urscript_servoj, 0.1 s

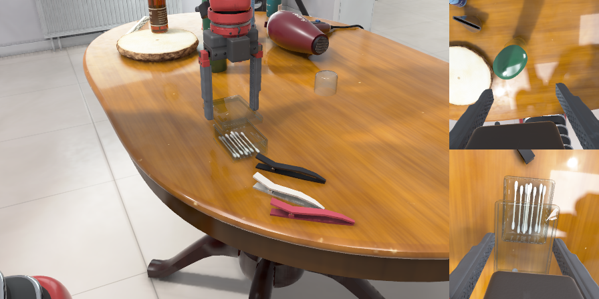R joints -54 24 36 -2 18 -26 69, 621 -196 62, 0 1 -100, -100 0 0, 74. L joints -45 33 26 4 -9 -37 -9, 683 107 297, 0 0 -100, 0 -100 0, 80. Torso joints 735. Camera 342 -860 422, 31 79 -53, 92 -38 -3
servoj([-0.9478, 0.4172, 0.6339, -0.0264, 0.3174, -0.4596, 1.2053]) # right
rq_move(19) # right
servoj([-0.7903, 0.5833, 0.4474, 0.0614, -0.1497, -0.6414, -0.1497]) # left
rq_move(0) # left
set_torso([0.735])

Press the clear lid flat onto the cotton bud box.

servoj([-0.8659, 0.4067, 0.6153, -0.0253, 0.3430, -0.4532, 1.1546]) # right
rq_move(58) # right
servoj([-0.7915, 0.5833, 0.4484, 0.0620, -0.1498, -0.6421, -0.1509]) # left
